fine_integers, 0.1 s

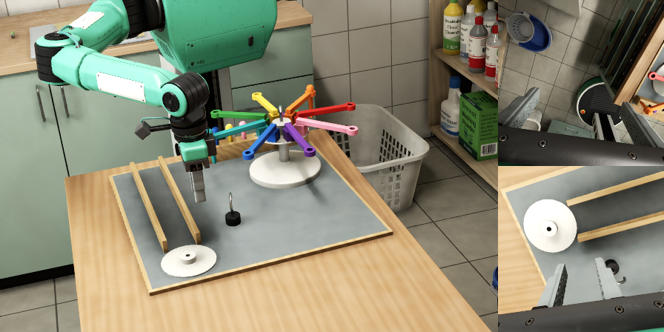R 731 -340 995, 0 0 -100, -97 25 0, 39. L 568 348 1239, 0 0 -100, 0 -100 0, 110. Base. Camera 2109 -820 1794, -81 35 -46, 44 89 -9
73127,-33964,99548,-19254,24788,10,3902,56815,34788,123854,31411,14,-20,11000,0,0,0

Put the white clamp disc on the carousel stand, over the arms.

74778,-36049,96910,-22301,22133,-104,4903,56867,34746,123837,31416,13,-12,11000,6,9,4
